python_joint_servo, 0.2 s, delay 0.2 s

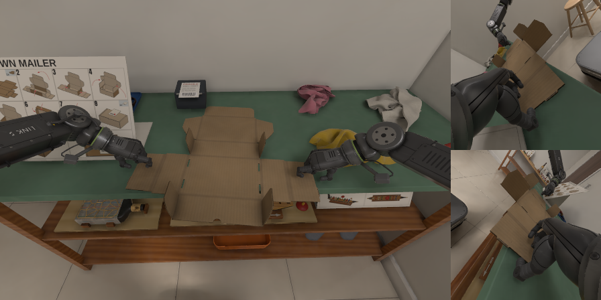R joints 61 69 -71 98 119 -58 -72, 478 -256 14, 10 13 -99, 10 99 14, 30, tips 13 10 91, 13 69 91, 5 37 62, -8 34 55, -18 33 50. L joints 92 53 -112 77 -35 61 83, 533 242 14, 7 -15 -99, 12 98 -14, 30, tips 13 -10 91, 13 -69 91, 5 -36 62, -9 -33 56, -18 -33 50. Torso joints 595. Base. Head -2 45. Camera 135 -3 487, 70 -2 -71, -3 -100 0
right.servo_j([1.067, 1.204, -1.245, 1.713, 2.083, -1.008, -1.258])
right.gripper.move(0.030)
right.move_thumb(0.013, 0.010, 0.091)
right.move_index(0.013, 0.069, 0.091)
right.move_middle(0.005, 0.037, 0.062)
right.move_ring(-0.008, 0.034, 0.055)
right.move_little(-0.018, 0.033, 0.050)
left.servo_j([1.609, 0.931, -1.956, 1.342, -0.606, 1.073, 1.446])
left.gripper.move(0.030)
left.move_thumb(0.013, -0.010, 0.091)
left.move_index(0.013, -0.069, 0.091)
left.move_middle(0.005, -0.036, 0.062)
left.move_ring(-0.009, -0.033, 0.056)
left.move_little(-0.018, -0.033, 0.050)
torso.move(0.595)
base.move(0.000, 0.000, 0.000)
head.move(-0.029, 0.790)

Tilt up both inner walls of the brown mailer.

right.servo_j([1.067, 1.193, -1.256, 1.714, 2.054, -1.000, -1.242])
right.move_middle(0.005, 0.037, 0.063)
right.move_ring(-0.008, 0.033, 0.055)
left.servo_j([1.608, 0.920, -1.968, 1.350, -0.626, 1.053, 1.461])
left.move_middle(0.005, -0.037, 0.062)
left.move_little(-0.017, -0.033, 0.050)
head.move(-0.028, 0.790)
